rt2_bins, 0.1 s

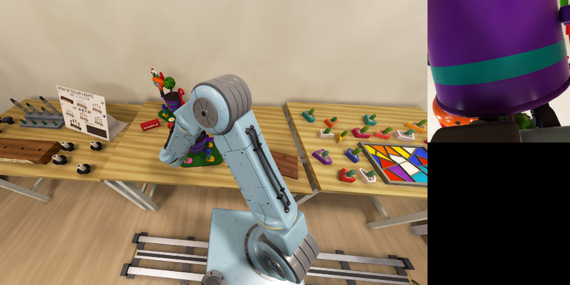R 478 327 180, 90 -24 -36, 26 97 -1, 26. Base. Camera 16 192 694, 63 6 -78, 10 -100 0

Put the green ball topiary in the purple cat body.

0 127 126 128 128 128 128 164 128 128 128
